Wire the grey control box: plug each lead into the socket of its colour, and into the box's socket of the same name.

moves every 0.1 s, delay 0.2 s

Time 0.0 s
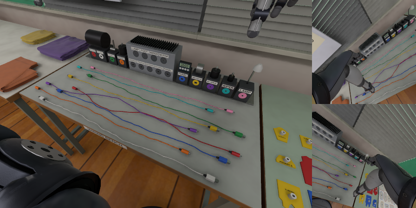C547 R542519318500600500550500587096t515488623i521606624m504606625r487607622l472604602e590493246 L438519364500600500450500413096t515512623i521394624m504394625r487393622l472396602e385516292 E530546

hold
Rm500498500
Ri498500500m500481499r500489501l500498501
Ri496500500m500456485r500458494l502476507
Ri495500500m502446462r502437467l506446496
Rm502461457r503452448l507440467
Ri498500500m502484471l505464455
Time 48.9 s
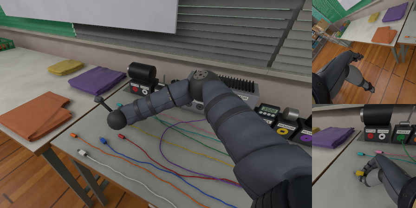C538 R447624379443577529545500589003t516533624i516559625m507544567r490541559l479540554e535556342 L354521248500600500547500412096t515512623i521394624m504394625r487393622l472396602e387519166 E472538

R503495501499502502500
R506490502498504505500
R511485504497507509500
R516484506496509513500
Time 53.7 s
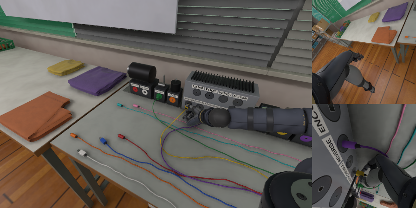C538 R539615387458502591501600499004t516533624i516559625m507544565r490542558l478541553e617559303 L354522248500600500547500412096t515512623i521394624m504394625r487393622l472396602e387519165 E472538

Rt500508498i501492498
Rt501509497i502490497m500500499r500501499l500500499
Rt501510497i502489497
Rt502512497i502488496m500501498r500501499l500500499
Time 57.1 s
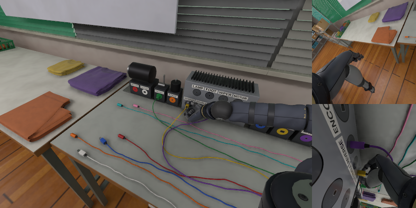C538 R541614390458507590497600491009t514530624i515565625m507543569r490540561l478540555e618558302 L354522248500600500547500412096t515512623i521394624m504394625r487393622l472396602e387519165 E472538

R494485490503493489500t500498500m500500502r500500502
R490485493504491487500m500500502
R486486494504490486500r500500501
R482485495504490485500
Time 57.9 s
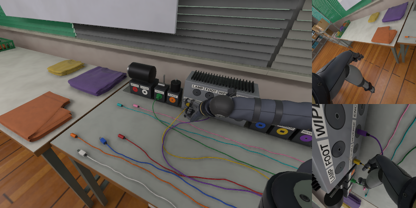C538 R534603382443515581529596503014t515527624i515567625m506544574r490540566l479539559e618558302 L354521248500600500547500412096t515512623i521394624m504394625r487393622l472396602e387519165 E472538

R467491492504490485500
R465492491504490485500
R462494490504491486500e470503532
R460496488504491486500e466500533
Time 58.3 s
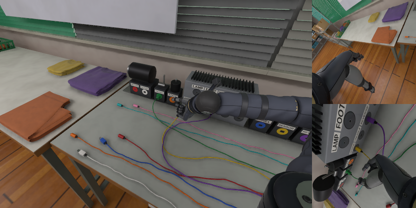C538 R521599378435524572548586514014t515527624i515567625m506544574r490540566l479539559e611560312 L354521248500600500547500412096t515512623i521394624m504394625r487393622l472396602e387519165 E472538

R458498486504490485500
R457500485504490485500
R456502484504490486500
R456504483504490486500
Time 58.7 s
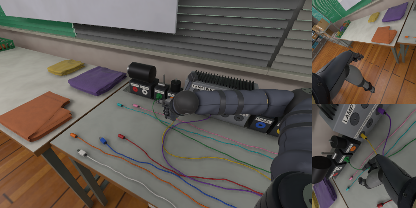C538 R503598373432535564563573527014t515527624i515567625m506544574r490540566l479539559e596560326 L354521248500600500547500412096t515512623i521394624m504394625r487393622l472396602e387519165 E472538

R456506482504490485500
R456507480504490485500e443497519
R456508480504490486500e444496515
R457510479504490486500
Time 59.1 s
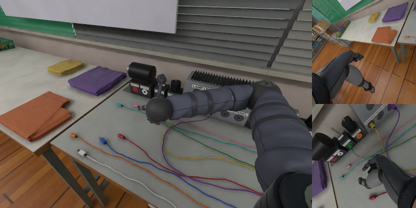C538 R484600365432546556572556541014t515527624i515567625m506544574r490540566l479539559e575561337 L354521248500600500547500412096t515512623i521394624m504394625r487393622l472396602e387519165 E472538

R459512479504490485500
R461512480504490485500e444491502
R464513480504490486500e447479498
R467512481504490486500e451478495
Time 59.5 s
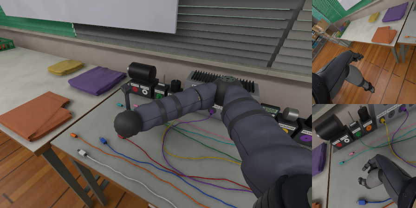C538 R466604356435558550575536555014t515527624i515567625m506544574r490540566l479539559e550561342 L354521248500600500547500412096t515512623i521394624m504394625r487393622l472396602e387519165 E472538

R472512483504490485500e456486492
R476512485504490485500
R480511489503490486500
R485511492503491488500
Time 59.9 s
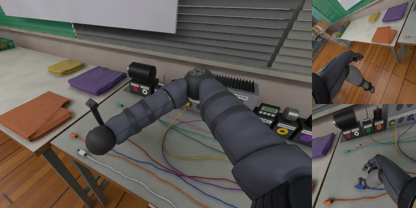C538 R450610347444570544571513570014t515527624i515567625m506544574r490540566l479539559e525552340 L354521248500600500547500412096t515512623i521394624m504394625r487393622l472396602e387518166 E472538

R491509494502494492500
R497506497
R500504500500500499500
hold
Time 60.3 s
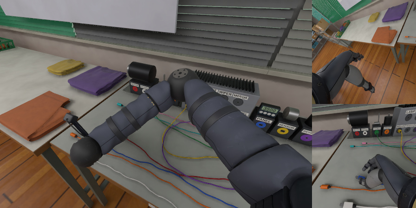C538 R445615344450576541564501577014t515527624i515567625m506544574r490540566l479539559e518552337 L354521248500600500547500412096t515512623i521394624m504394625r487393622l472396602e387518166 E472538

hold
hold
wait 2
R500507500
R500513499
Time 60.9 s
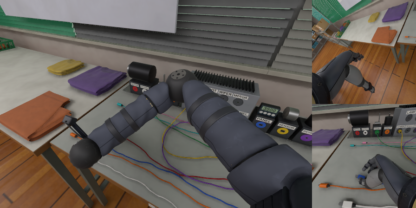C538 R445616344451577541564500577014t515527624i515567625m506544574r490540566l479539559e518553337 L354521248500600500547500412096t515512623i521394624m504394625r487393622l472396602e387518166 E472538

R500515499500499500500
R500513500
R501510500
R501507500
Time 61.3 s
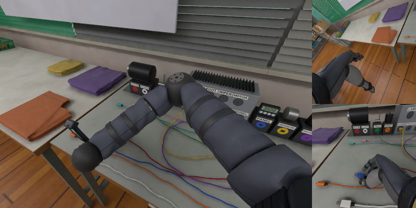C538 R445620343450577541563500577014t515527624i515567625m506544574r490540566l479539559e517555337 L354521248500600500547500412096t515512623i521394624m504394625r487393622l472396602e387518166 E472538

hold
R500501500
Rt500504500i500496500
hold
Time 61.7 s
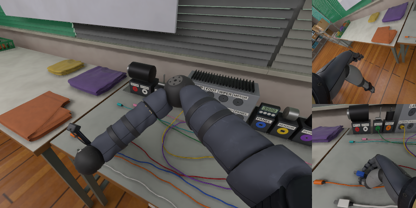C538 R445623343450577540563500578013t516527624i515567625m506544574r490540566l479539559e517557337 L354521248500600500547500412096t515512623i521394624m504394625r487393622l472396602e387518166 E472538

Rt499505500i500495500
Rt499504500i500495500
Rt499504500i500495500
Rt499505500i501495500
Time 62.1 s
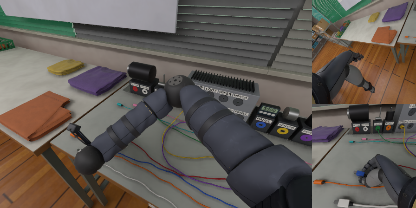C538 R445623343450577541563500578007t516531625i515563625m506544574r490540566l479539559e517557337 L354521248500600500547500412096t515512623i521394624m504394625r487393622l472396602e387518166 E472538

Rt499501500i500498500
Rt499506498i501494498m500500499r500500499
Rt500511496i502489496m500500497r500500497l500500498
Rt500515495i502486495
Rm500500497r500500497l501500497
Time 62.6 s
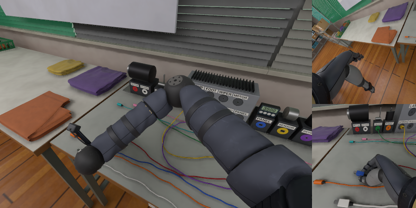C538 R445623343450577541563500578004t516533625i516559626m506544574r490540566l479539559e517557337 L354521248500600500547500412096t515512623i521394624m504394625r487393622l472396602e387518166 E472538

Rt499511497i501491497m500500497r500500497
Rt499509497i501492497m500500497l501501498
Rt499508498i501493498m500500497r500500497l500500498
Rt499509497i501492497m500500497l500500498
R501500501i501492498m500500497r500501497l500500498
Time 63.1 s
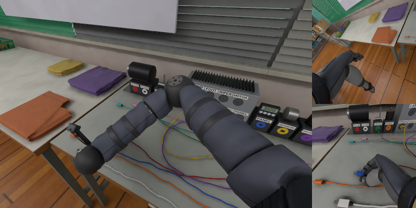C538 R445623343450577540563500578003t516533624i516559625m507544569r490540561l479540555e517557337 L354521248500600500547500412096t515512623i521394624m504394625r487393622l472396602e387518166 E472538

R503496503500501502500t499507498i501494498m500500497l500501498
R506490506499503504500r499501499
R512486512498506509500t501506499i501493498r499501500l500501499
R519484516497508513500l500501500
R525483521497510515500
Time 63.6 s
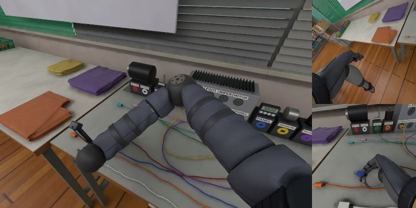C538 R446621345449575541565502576003t515534624i516559625m507544565r490541558l479540552e519556338 L354521248500600500547500412096t515512623i521394624m504394625r487393622l472396602e387518166 E472538

R531483524497510515500
R536483526497510515500
R540482526497509515500
R543483525497509514500
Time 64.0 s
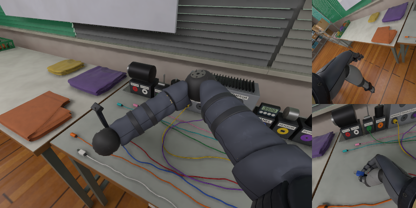C538 R458613355439564546573522565004t516533625i516559626m507544564r490542558l478541552e541554342 L354521248500600500547500412096t515512623i521394624m504394625r487393622l472396602e387518166 E472538

R545486523497509513500
R545487520498509513500e557498490
R546488518498508513500e556498485
R548490516497508512500e559501480
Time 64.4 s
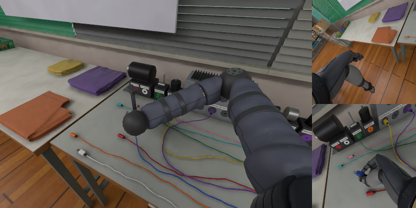C538 R474606364434555552574538555004t516533625i516559626m507544564r490542558l478541552e560554341 L354521248500600500547500412096t515512623i521394624m504394625r487393622l472396602e387518166 E472538

R550491514497508512500e558502475
R551493511497508512500e556503470
R551493508498508512500e554503465
R551496505498508512500e550505461
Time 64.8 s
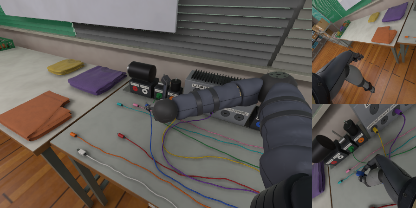C538 R495601372431544558572554544004t516533625i516559626m507544564r490542558l478541552e585554333 L354521248500600500547500412096t515512623i521394624m504394625r487393622l472396602e387518166 E472538

R551497503498508512500e547505456
R552498500497508512500
R552499497497508512500
R551501494498508512500
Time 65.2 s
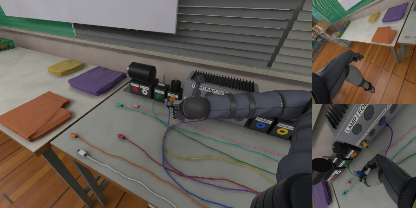C538 R517599375432533565565568534004t516533625i516559626m507544564r490542558l478541552e607556316 L354521248500600500547500412096t515512623i521394624m504394625r487393622l472396602e387519165 E472538

R551503492498508512500
R551505490497508513500
R550506488497508513500
R549507485497508512500e514505439
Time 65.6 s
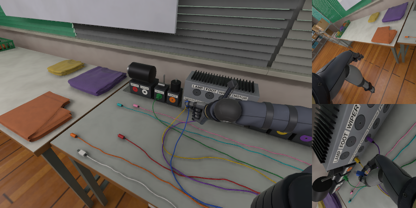C538 R539600373435524572555580523004t516533625i516559626m507544564r490542558l478541552e623558292 L354521248500600500547500412096t515512623i521394624m504394625r487393622l472396602e387519165 E472538

R548509483497508513500
R547511482497509514500t501507498i501494498m500500501
R547513481497509514500
R543514481497509514500
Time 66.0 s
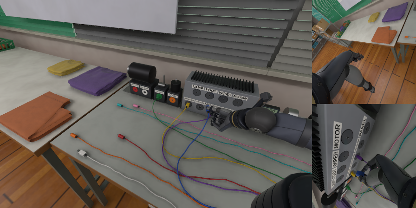C538 R563603366441513580538592513004t516533625i516559626m507544564r490542558l478541552e629560260 L354522248500600500547500412096t515512623i521394624m504394625r487393622l472396602e387519165 E472538

R539515482496510515500
R534516484496510515500
R528516488497509514500
R521515494498508512500
